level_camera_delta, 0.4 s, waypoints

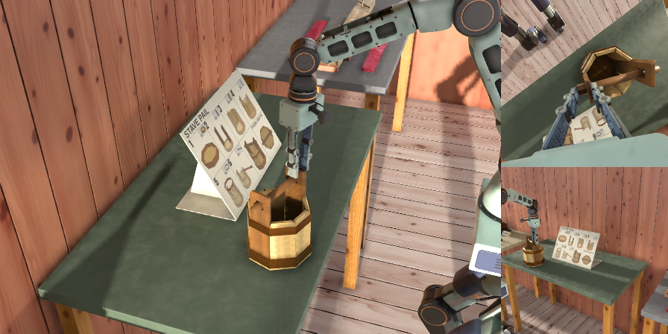R 93 824 1195, -3 100 -3, -64 -4 -77, 30. Base. Camera 1856, -2 57 82, 100 3 0

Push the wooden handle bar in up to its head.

R503502503501500500470 B500500500
